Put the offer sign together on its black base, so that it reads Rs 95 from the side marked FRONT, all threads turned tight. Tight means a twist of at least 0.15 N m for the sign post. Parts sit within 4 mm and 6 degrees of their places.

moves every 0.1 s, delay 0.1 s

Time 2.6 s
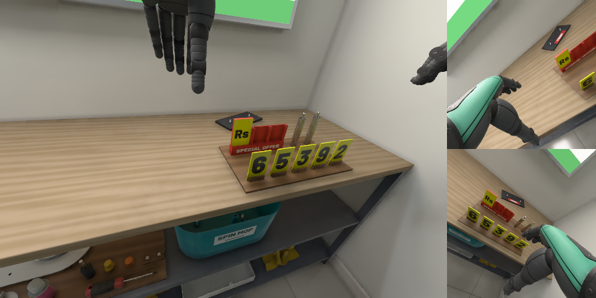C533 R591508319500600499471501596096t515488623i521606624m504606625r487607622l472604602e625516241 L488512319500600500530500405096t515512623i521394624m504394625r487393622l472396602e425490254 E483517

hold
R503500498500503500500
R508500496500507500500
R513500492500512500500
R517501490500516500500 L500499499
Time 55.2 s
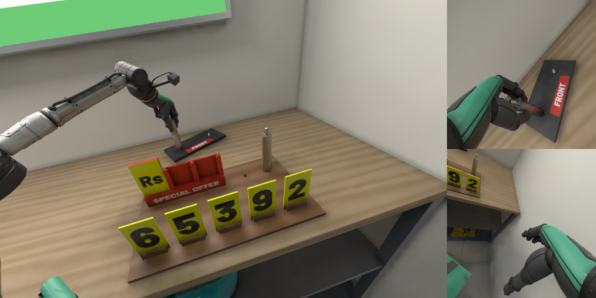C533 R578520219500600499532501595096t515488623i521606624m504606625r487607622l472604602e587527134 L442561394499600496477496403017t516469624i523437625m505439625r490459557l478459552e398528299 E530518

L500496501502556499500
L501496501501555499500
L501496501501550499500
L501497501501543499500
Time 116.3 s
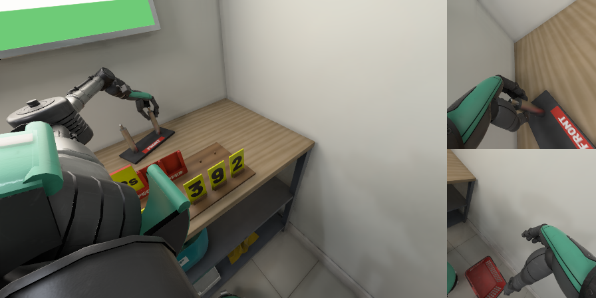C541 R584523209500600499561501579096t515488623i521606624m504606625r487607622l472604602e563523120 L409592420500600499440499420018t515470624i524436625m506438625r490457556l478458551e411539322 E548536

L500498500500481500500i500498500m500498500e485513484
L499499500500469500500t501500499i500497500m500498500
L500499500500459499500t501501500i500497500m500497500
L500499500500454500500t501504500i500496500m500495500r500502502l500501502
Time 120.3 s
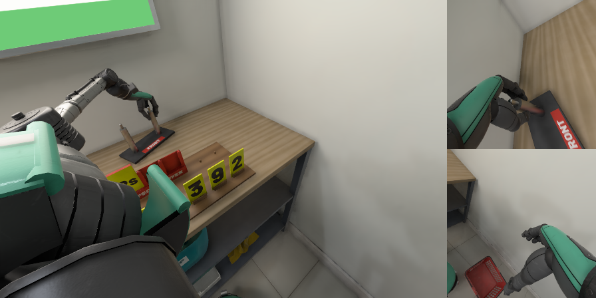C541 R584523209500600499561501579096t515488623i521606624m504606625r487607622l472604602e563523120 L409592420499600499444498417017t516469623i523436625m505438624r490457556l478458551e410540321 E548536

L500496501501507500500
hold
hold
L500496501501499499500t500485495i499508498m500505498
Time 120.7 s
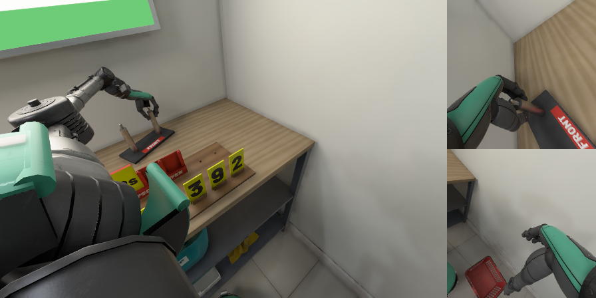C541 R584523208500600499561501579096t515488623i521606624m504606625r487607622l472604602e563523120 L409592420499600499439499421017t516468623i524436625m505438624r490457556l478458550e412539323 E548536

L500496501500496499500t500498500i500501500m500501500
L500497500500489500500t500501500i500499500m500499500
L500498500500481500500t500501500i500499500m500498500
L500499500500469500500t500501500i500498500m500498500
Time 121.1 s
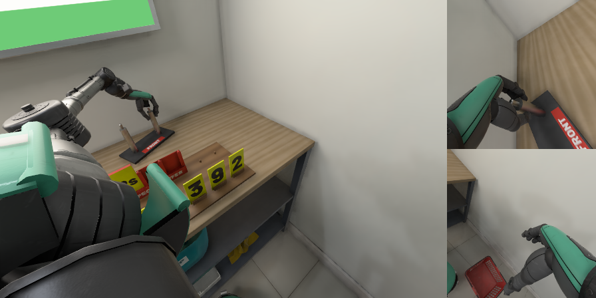C541 R584523209500600499561501579096t515488623i521606624m504606625r487607622l472604602e563523120 L409591420499600499450499413021t516471624i524434626m505437624r490457556l478458550e408541319 E548536

L500499500500459499500t500501500i500497500m500497500e482510479
L500499500500453499500t500503500i500496500m500497500
L501499500500452499500i500498500
L502500500500452500500t500503500m500498500r500501501l500500501
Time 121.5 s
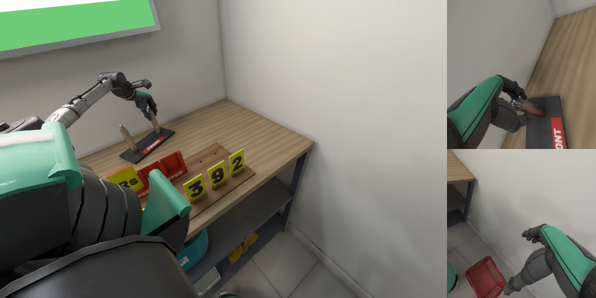C541 R584523209500600499561501579096t515488623i521606624m504606625r487607622l472604602e563523120 L409591420501600499511499401027t516474624i524431626m505433624r490457556l478458550e403543313 E548536

L502500501500451500500r500503503l500502504
L501500501500450500500m501498501r500502506l501503504
L501501500499450500500i500499500m501498501r500500505l501501503
L501501499499450500500r500500503l501502503
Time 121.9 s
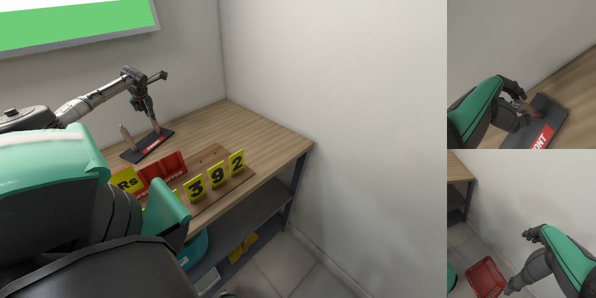C541 R584523209500600499561501579096t515488623i521606624m504606625r487607622l472604602e563523120 L409591421501600500572500431030t515475624i524431626m506431625r490459561l478460555e408539320 E548536

L501501499499450500500r500500502l501502503
L501501499499454500500r500500502l501501503
L501501499498459500500r500500502
L501501499498465500500r500500502e555493528
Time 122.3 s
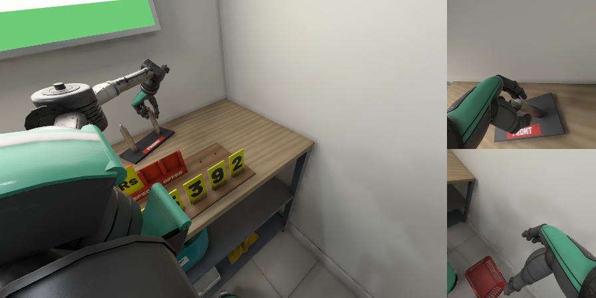C541 R584523209500600499561501579096t515488623i521606624m504606625r487607622l472604602e563523120 L408591421501600501599500488030t515476624i524430626m506431625r490459564l479462558e425534332 E548536

L502500499499479500500r500500502l500500501
L501497500500492500500
Lr500501501l500499501
hold
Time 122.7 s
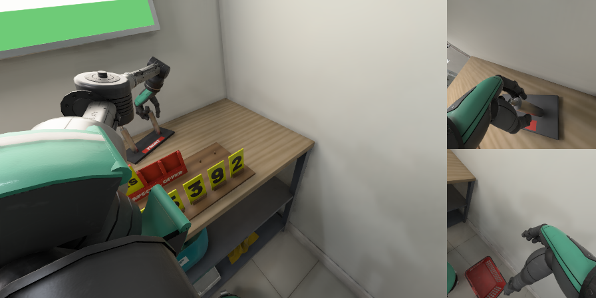C541 R584523209500600499561501579096t515488623i521606624m504606625r487607622l472604602e563523120 L409591421500600500600499508030t515476624i524430626m506431625r490459566l479462559e435533337 E548536

Lt500498500i500504500m500504500
Lt500492500i500510500m500509500
Lt500498500i500502500m500501500
Lt500492498i499504498m500503498r500499499l500500499
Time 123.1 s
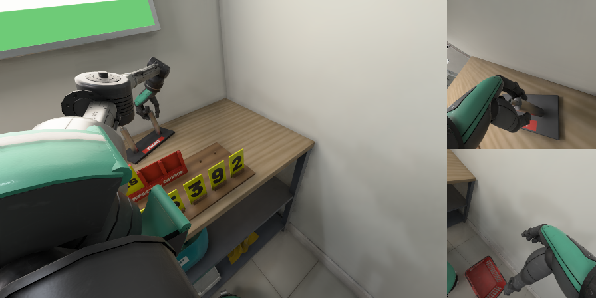C541 R584523209500600499561501579096t515488623i521606624m504606625r487607622l472604602e563523120 L409591420500600500600500507021t516471624i524435626m506435626r490460566l479461559e435533337 E548536

Lt501484495i498507497m500507496r500500497l500500497
Lt502478493i498511497m500511496
L500499500500503500500t501485495i499508498m500508497r500500497l501500497
L499498500500516500500t501485495i499509497m499508497r500500497l501499498
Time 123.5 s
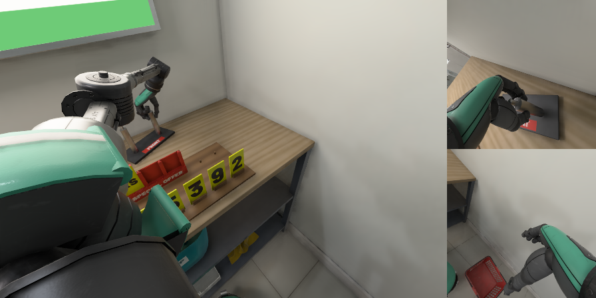C541 R584523209500600499561501579096t515488623i521606624m504606625r487607622l472604602e563523120 L409591420500600500600500506018t516468623i523435625m507436625r490460563l479461556e434533337 E548536

L499498500500529501500t501484495i499510497m499509497r500500497l501499498
L499498500501538500500t502483494r500500497l500500498
L498498500501545500500t502479493i498511497m500510496r500500497l500500498
L498498500501551500500t502477492l500500498
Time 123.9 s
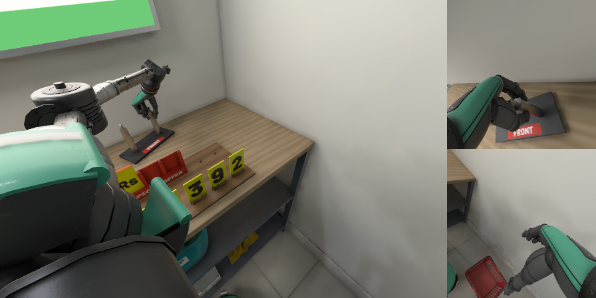C541 R584523209500600499561501579096t515488623i521606624m504606625r487607622l472604602e563523120 L409591420501600499590499457017t516469624i524437625m506437625r490460559l479460554e415536326 E548536

L498497501501553501500t502475490i498512496m500511495r500499498l500499498
L498497501501553501500e474517470
L498497501501553500500l500499499
L498497501501552500500r499499499l500499499
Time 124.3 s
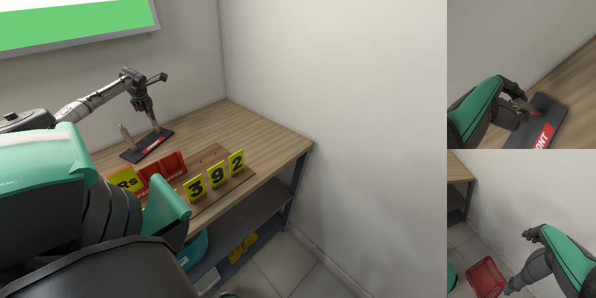C541 R584523209500600499561501579096t515488623i521606624m504606625r487607622l472604602e563523120 L409592420500600498536499407017t516469624i523437625m506437625r491459557l479459552e404543314 E548536

L498497501501549500500
L499497501501547500500e505503506
L499498501501545500500r500498499
L500498501501544499500
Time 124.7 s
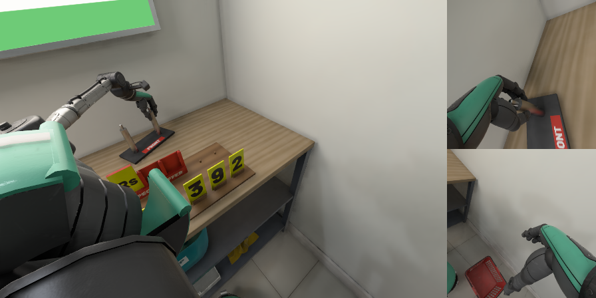C541 R584523209500600499561501579096t515488623i521606624m504606625r487607622l472604602e563523120 L409592420499600499470498405017t517469624i524436625m506437625r490458556l478458551e405544315 E548536

L500498501501537499500
L499496501501522500500
hold
Lt499476491
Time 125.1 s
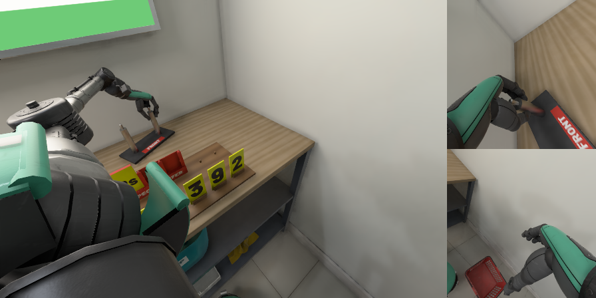C541 R584523209500600499561501579096t515488623i521606624m504606625r487607622l472604602e563523120 L409592420499600499438499421017t517468624i524436625m506437625r490457556l478458551e412539323 E548536

hold
Lt499484494i499508497m500507497
L500497501500498500500t500496499i500502499m500502499
L500497501500495500500t500501500i500499500m500499500
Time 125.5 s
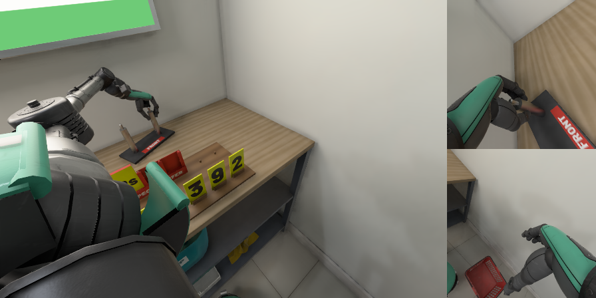C541 R584523209500600499561501579096t515488623i521606624m504606625r487607622l472604602e563523120 L409592420499600499439499421018t517469624i524436625m506437625r490457556l478458551e412539323 E548536

L500497500500488499500t500501500i500499500m500499500
L500499500500479499500t500501499i500498500m500498500
L500500500500466500500t500501500i500497500m500497500e480514477
L500499500500457500500t500503500i500496500m500496500
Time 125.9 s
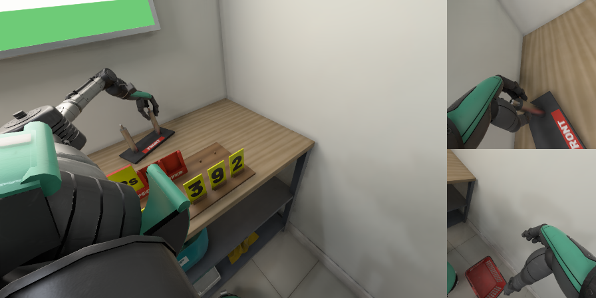C541 R584523209500600499561501579096t515488623i521606624m504606625r487607622l472604602e563523120 L409591420500600499465499406023t517472624i524433625m506435625r490457556l478458551e406543316 E548536

L501498500501453500500i500498500
L501499500500453499500
L501500500500452499500t500502500m500499500r500502503l500502504e503495504
L501501500500451499500t499502500m500499500r500503504l500501503
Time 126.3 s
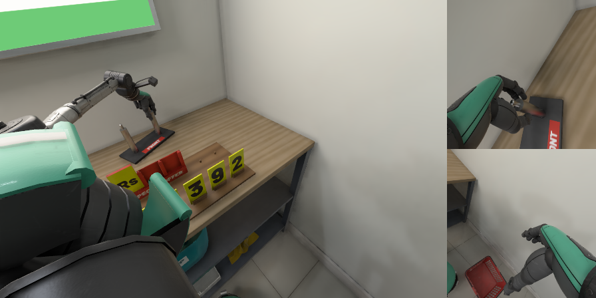C541 R584523209500600499561501579096t515488623i521606624m504606625r487607622l472604602e563523120 L409591420501600499530499405028t517474624i524431625m506432625r490458557l478459552e403543313 E548536

L501501501500450500500i500499500r500501505l501502506
L501501500499450500500m500499500r500501503l500500503
L501500500499450500500l500500503
L501501499498450500500r500500502l500500502
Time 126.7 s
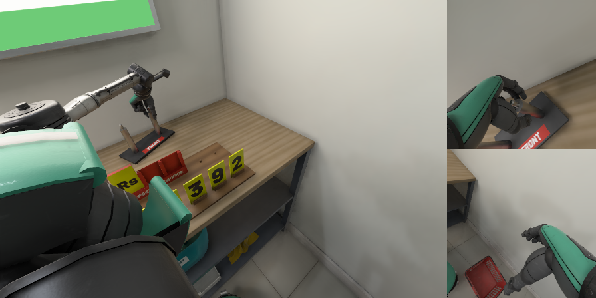C541 R584523209500600499561501579096t515488623i521606624m504606625r487607622l472604602e563523120 L409591421501600501585500447031t516476624i524430625m506430625r490460562l478460557e412537323 E548536

L501501499498454500500r500500502
L501501499499459500500r500500502
L501501499499468500500r500500502l501500501
L502500499499482500500r500500502
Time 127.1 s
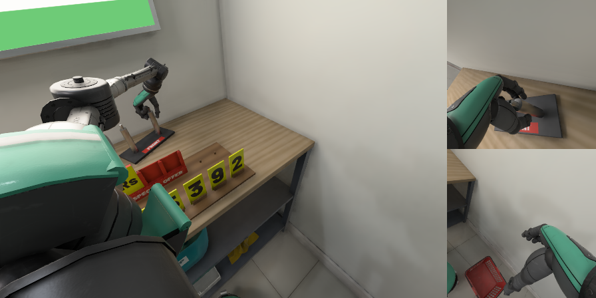C541 R584523209500600499561501579096t515488623i521606624m504606625r487607622l472604602e563523120 L408591421500600500600500502031t516476624i524430625m506430625r490460564l478460559e431534335 E548536

Lr500500502
Ll500501501
hold
Lt499497500i500503500m500504500
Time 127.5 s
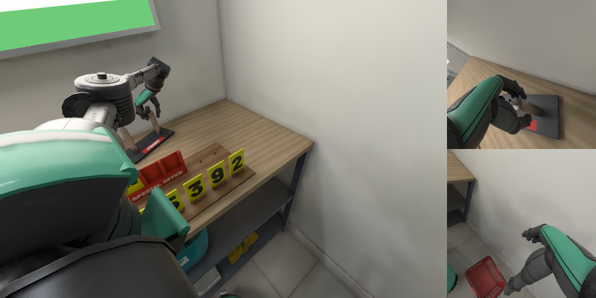C541 R584523209500600499561501579096t515488623i521606624m504606625r487607622l472604602e563523120 L409591420500600500600500508031t516476624i524430625m506430625r490460566l479461560e434534337 E548536

Lt499492500i500509500m500509500
Lt499490500i500511500m500511500
Lt500499500i499500500m501500500
Lt501494498i499501499m500502498r500500498l500499498
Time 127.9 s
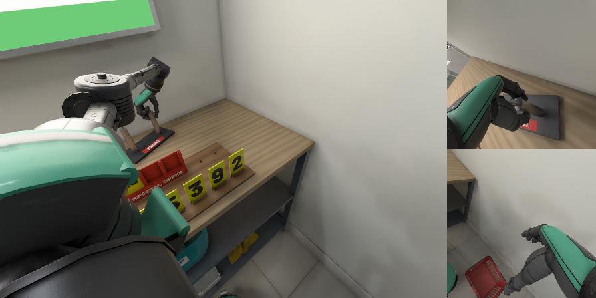C541 R584523209500600499561501579096t515488623i521606624m504606625r487607622l472604602e563523120 L409591420500600500600500508020t515471624i524436626m506437626r490460566l479461560e434534337 E548536

Lt502483494i498506497m500506496r500500497l501500497
Lt503476491i498512496m499511495r500500497l501500497
Lt503479492r500500497l501499497
L499499500500505500500t503477492i498514496m499514495r500500497l501500497
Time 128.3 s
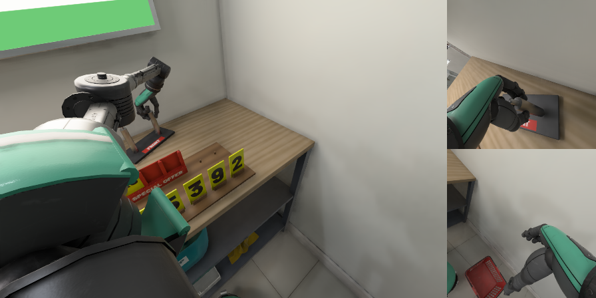C541 R584523209500600499561501579096t515488623i521606624m504606625r487607622l472604602e563523120 L409591420500600500600500507017t515468623i524435625m506436625r490460562l479461556e434534337 E548536

L499498500500519500500r500500497l500500498
L499498500500531500500t502483494i499511497m500510496r500500497l500500498
L499498500501539500500t502483494i499510497m501508496l500500498
L499498501501546500500t502480493i499511497m500509496r500499497l500499498
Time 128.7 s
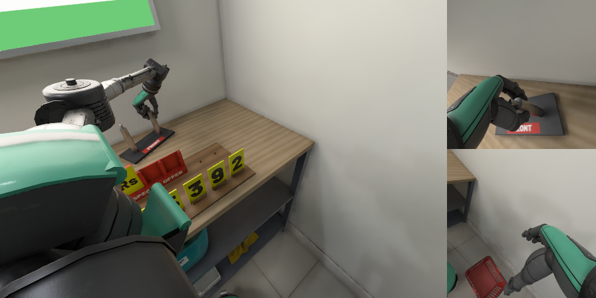C541 R584523209500600499561501579096t515488623i521606624m504606625r487607622l472604602e563523120 L409591420500600499595500470017t515469624i524436625m506438625r490460559l479460553e419535329 E548536

L499497501501552500500t502477491i498512496m500511495l500499498e459518464
L499497501501554500500t502475491i498512496
L499497501501554500500r499499499l500499499e476518472
L499497501501552500500
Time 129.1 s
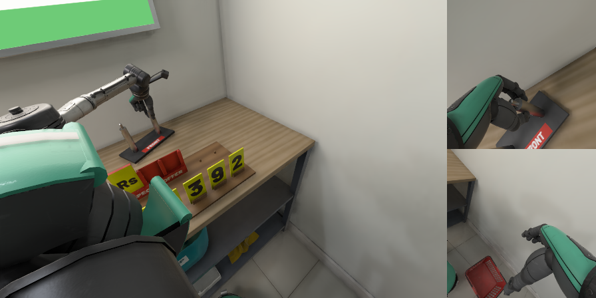C541 R584522208500600499561501579096t515488623i521606624m504606625r487607622l472604602e563523120 L409591420500600498549499413017t515469624i524437625m506438625r490459557l478459552e405542315 E548536

L499497501501551500500
L499497501501549500500t502475490r500498499e500507498
L499497501501547500500
L500498501501545500500
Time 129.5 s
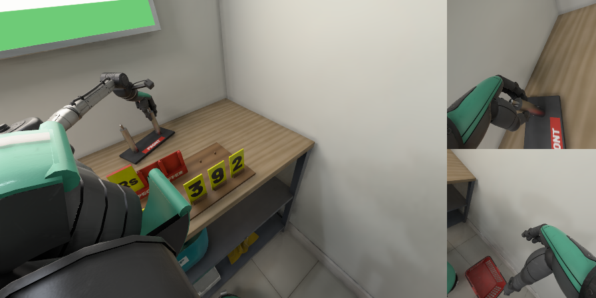C541 R584523209500600499561501579096t515488623i521606624m504606625r487607622l472604602e563523120 L409592420499600498482498402017t515468624i524436625m506438625r490457556l478459551e404545314 E548536

L501499501500543500500
L500497501501534499500
L500496501501519499500
L500496501501506500500
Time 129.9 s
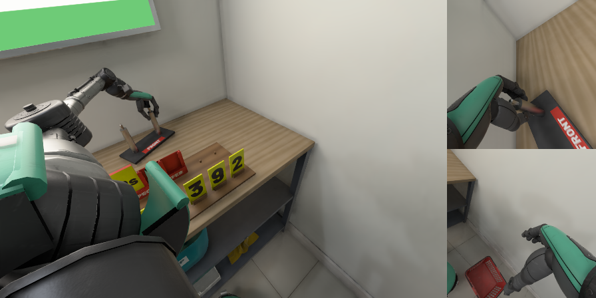C541 R584523209500600499561501579096t515488623i521606624m504606625r487607622l472604602e563523120 L409592420500600499439499421017t515468624i524436625m506438625r490457556l478459551e412539323 E548536

hold
hold
Lt501486496i499507498m500506498
L501497500500496500500t500499500i500501500m500501500
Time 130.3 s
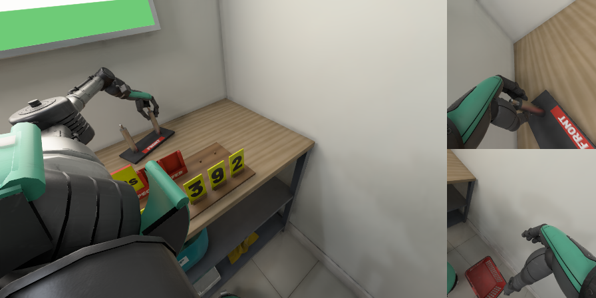C541 R584523209500600499561501579096t515488623i521606624m504606625r487607622l472604602e563523120 L409592420499600499439499421017t516468624i524436625m506438625r490457556l478459551e412539323 E548536

L501497500500489500500t500501500i500499500m500499500
L500498499500481500500t500501500i500498500m500498500
L500499499500469500500t500501500i500497500m500498500
L500499500500459499500i500497500m500497500e482511478
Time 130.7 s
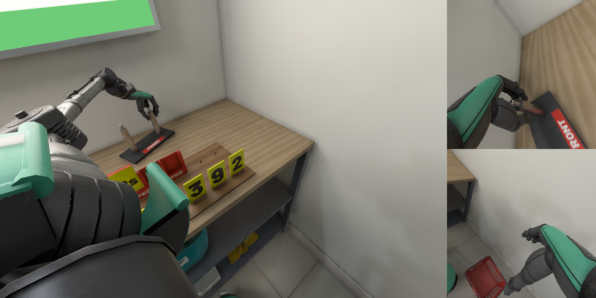C541 R584523209500600499561501579096t515488623i521606624m504606625r487607622l472604602e563523120 L409591420499600499462499408022t515471624i524434625m506435625r490457556l478459551e406543317 E548536

L500499500501454499500t500504500i500496500m500496500r500501502l500501502
L501499500500452499500t500504500i499498500m500496500r500502506l501502505
L501500500500451500500r500501504l500501504
L501501501500451500500r500503504
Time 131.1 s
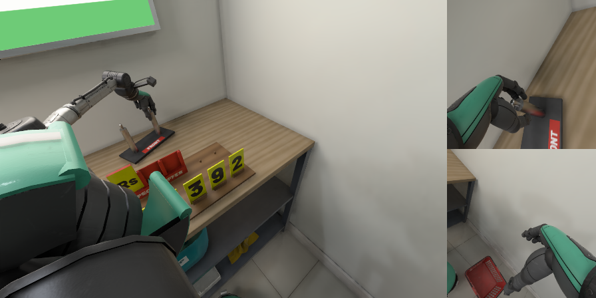C541 R584523209500600499561501579096t515488623i521606624m504606625r487607622l472604602e563523120 L409591420500600499527499404030t515475624i524431625m506431625r490459560l479460555e403543313 E548536

L501501500500450500500t500501500r500502504l500500502
L501501500499450499500
L501501500499450500500
L501501500498450500500r500499502l500500502
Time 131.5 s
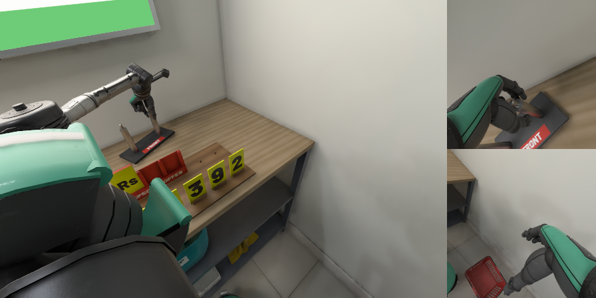C541 R584523209500600499561501579096t515488623i521606624m504606625r487607622l472604602e563523120 L409591420501600501583500444030t515476624i524431625m506431625r490461564l478460557e411538323 E548536

L501501499498453500500
L501501499499458500500e551487533
L501501498499465500500l501500501
L501497499500479500500i500499500
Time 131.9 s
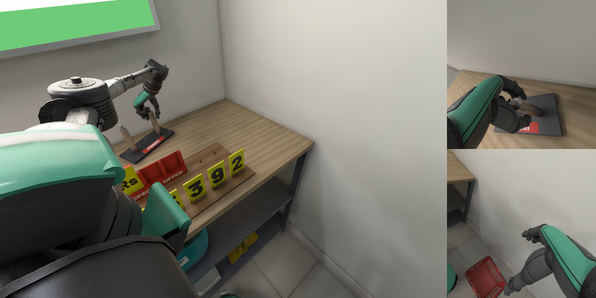C541 R584523209500600499561501579096t515488623i521606624m504606625r487607622l472604602e563523120 L409591421500600501600500501030t515476624i524431625m506431625r490460566l478460559e431533335 E548536

hold
hold
hold
L500500500t500496500i500504500m500504500
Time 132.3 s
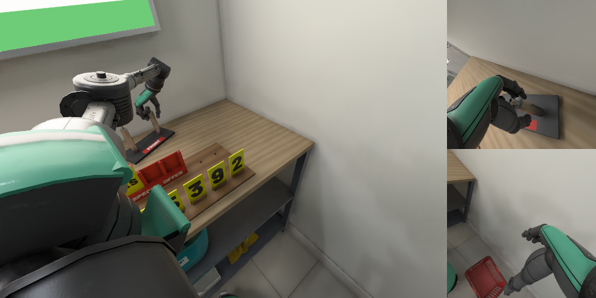C541 R584523209500600499561501579096t515488623i521606624m504606625r487607622l472604602e563523120 L409591420500600500600500507031t515476624i524430625m506431625r490460566l479460559e434534337 E548536

Lt500491500i500510500m500510500
Lt500498500i500501500m500501500
Lt501492498i499504499m500503498r500500499l500500499
Lt502483494i499507497m500507496r500500497l500500497
